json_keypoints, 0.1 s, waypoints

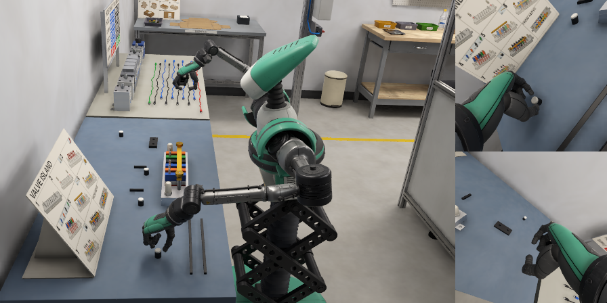R 379 -418 224, 0 2 -100, 100 0 0, 16, tips 17 25 106, 17 68 108, 7 44 74, -10 40 66, -21 39 59. L 463 450 37, 0 0 -100, -92 38 0, 13, tips 15 -27 123, 16 -66 124, 7 -44 74, -10 -40 66, -21 -39 59. Base. Camera 421 1564 897, -11 -89 -44, -99 9 7
{"right": {"points": [378.9, -420.4, 344.4, 361.5, -418.4, 224.3, 397.3, -418.5, 224.4], "thumb": [17.2, 25.2, 106.3], "index": [17.4, 68.2, 107.9], "middle": [6.6, 43.7, 73.6], "ring": [-9.7, 40.0, 66.2], "little": [-21.5, 39.4, 59.3]}, "left": {"points": [463.3, 449.9, 157.4, 447.7, 456.5, 37.5, 478.4, 443.8, 37.4], "thumb": [15.3, -26.8, 123.5], "index": [16.0, -66.3, 124.5], "middle": [6.6, -43.7, 73.6], "ring": [-9.9, -40.0, 65.8], "little": [-21.1, -39.3, 59.1]}, "base": [0.0, 0.0, 0.000]}

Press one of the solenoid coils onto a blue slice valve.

{"right": {"points": [379.1, -420.0, 343.8, 361.1, -418.0, 223.8, 397.9, -418.1, 223.9], "thumb": [17.2, 25.2, 106.2], "middle": [6.6, 43.7, 73.3], "ring": [-9.8, 39.9, 65.5], "little": [-21.0, 39.5, 59.4]}, "left": {"points": [462.7, 449.5, 145.9, 445.1, 458.3, 25.8, 481.9, 442.6, 25.9], "thumb": [14.4, -22.3, 124.3], "index": [15.1, -70.6, 125.4], "middle": [6.5, -43.8, 74.8], "ring": [-9.9, -40.2, 66.7], "little": [-21.1, -38.5, 59.0]}, "base": [-0.1, -0.4, 0.000]}
